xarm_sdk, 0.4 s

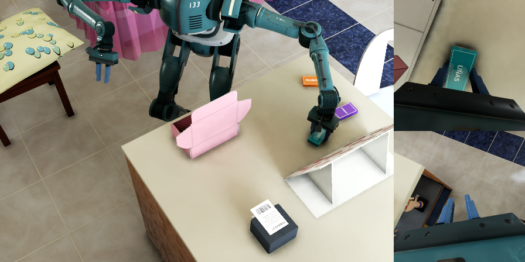R 453 -233 139, 50 1 -87, 1 -100 0, 26. L 361 667 17, 0 0 -100, -33 -94 0, 49. Base. Camera 1609 687 1536, -57 -25 -78, -35 94 -5
right.set_servo_cartesian([452.7, -232.8, 139.2, -180.0, -29.9, 0.6])
right.set_gripper_position(203)
left.set_servo_cartesian([361.3, 666.7, 16.9, 179.7, 0.1, -19.1])
left.set_gripper_position(380)
base.move(0.0, 0.0, 0.0)

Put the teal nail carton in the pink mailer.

right.set_servo_cartesian([452.4, -232.8, 139.3, -180.0, -29.9, 0.6])
left.set_servo_cartesian([353.7, 630.1, 98.7, 179.9, -0.1, -14.1])
left.set_gripper_position(364)
base.move(0.1, -0.2, 0.0)
